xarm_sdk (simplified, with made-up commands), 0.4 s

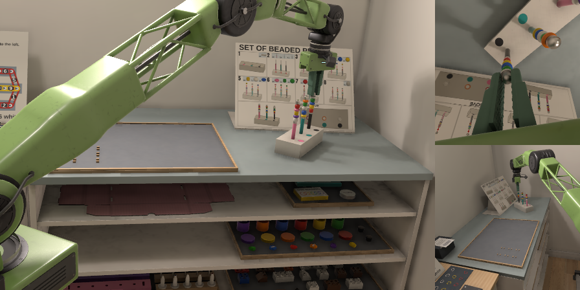R 1081 -339 153, 0 0 -100, -83 56 0, 12. Base. Camera -543 -702 579, 86 36 -35, 41 -91 8
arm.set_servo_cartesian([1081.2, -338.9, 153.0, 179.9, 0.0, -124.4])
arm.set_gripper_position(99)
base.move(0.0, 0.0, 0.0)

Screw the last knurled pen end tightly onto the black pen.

arm.set_servo_cartesian([1081.3, -339.1, 153.1, 180.0, 0.1, -124.3])
arm.set_gripper_position(191)
